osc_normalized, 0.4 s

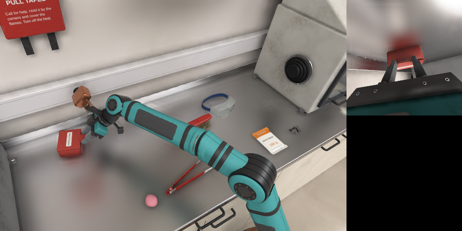R 576 -850 54, 67 -22 -71, 31 95 0, 40. Camera 650 -107 876, -41 -58 -70, -86 51 7

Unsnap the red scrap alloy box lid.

[0.019, -0.005, 0.150, -0.005, -0.003, 0.000, 0.30]
